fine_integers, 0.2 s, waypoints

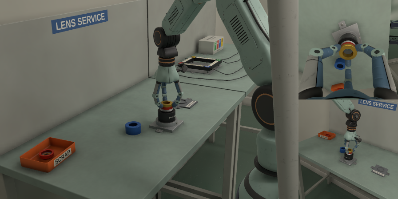R 422 -230 96, 1 -1 -100, -63 78 -1, 41, tips 0 -29 146, 24 14 147, -24 14 146. Base. Camera -167 901 590, 47 -81 -35, -87 -50 -2
42181,-22954,9566,-10503,29539,-161,4070,0,-2921,14621,2419,1381,14653,-2436,1379,14625,0,0,0

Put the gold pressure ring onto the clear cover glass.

42179,-22954,9466,-10374,29585,-161,2647,0,-2721,14521,1969,1180,14503,-2036,1179,14475,-1,-3,0
